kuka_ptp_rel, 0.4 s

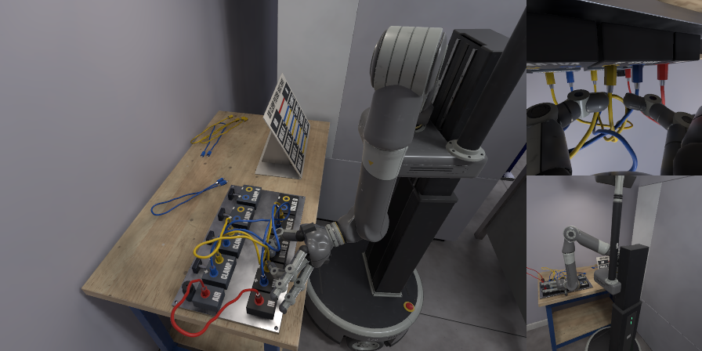R joints -61 57 4 128 -157 90 72, 457 376 90, 91 22 -35, -19 98 11, 18, tips 0 -19 154, 30 123 158, 0 22 160, -30 124 158. Torso joints 867. Base. Camera 430 793 747, 6 -76 -65, -100 -6 -2

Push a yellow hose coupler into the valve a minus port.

PTP_REL {A1 -0.01, A2 0.05, A3 0.03, A4 0.03, A5 -0.05, A6 0.14, A7 0.01}
GRIP(27.8)
SET_thumb({thumb_x 0.0, thumb_y -2.5, thumb_z 0.7})
SET_middle({middle_x 0.0, middle_y -2.9, middle_z 1.1})
